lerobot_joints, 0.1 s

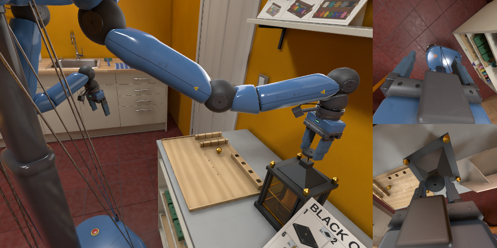R joints 59 56 53 0 -109 -15, 406 -762 309, 0 -1 -100, -70 -72 0, 48. L joints 6 -27 138 0 -99 0, 303 239 157, 20 2 -98, 10 -99 0, 94. Torso joints 831. Base. Camera -267 -737 671, 72 50 -48, 59 -80 6
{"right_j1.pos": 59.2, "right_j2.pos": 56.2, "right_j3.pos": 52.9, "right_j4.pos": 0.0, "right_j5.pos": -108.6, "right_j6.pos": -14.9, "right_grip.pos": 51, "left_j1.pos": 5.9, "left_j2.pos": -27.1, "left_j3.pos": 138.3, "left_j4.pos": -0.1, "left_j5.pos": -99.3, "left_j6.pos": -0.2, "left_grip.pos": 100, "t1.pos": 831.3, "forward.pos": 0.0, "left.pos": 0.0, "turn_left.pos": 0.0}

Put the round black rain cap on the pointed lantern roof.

{"right_j1.pos": 59.2, "right_j2.pos": 56.0, "right_j3.pos": 52.9, "right_j4.pos": 0.0, "right_j5.pos": -108.3, "right_j6.pos": -14.9, "right_grip.pos": 41, "left_j1.pos": 5.9, "left_j2.pos": -27.1, "left_j3.pos": 138.3, "left_j4.pos": -0.1, "left_j5.pos": -99.3, "left_j6.pos": -0.1, "left_grip.pos": 100, "t1.pos": 831.2, "forward.pos": 0.0, "left.pos": 0.1, "turn_left.pos": 0.0}
